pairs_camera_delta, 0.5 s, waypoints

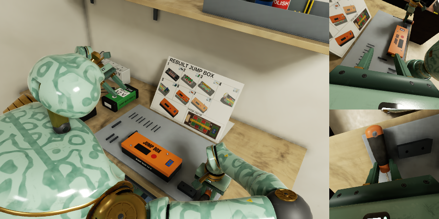R 158 312 868, -6 80 60, -79 -40 46, 27. L -198 -83 1030, 70 71 9, -44 53 -72, 55. Base. Camera 804, 5 -79 -61

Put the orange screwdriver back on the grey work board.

R: position x=-1 y=+4 z=+4 rotation rx=+0.2 ry=+0.0 rz=-0.6 grip=+17 | L: position x=+0 y=+0 z=+0 | base forward=+0 left=+0 turn_left=+0.0
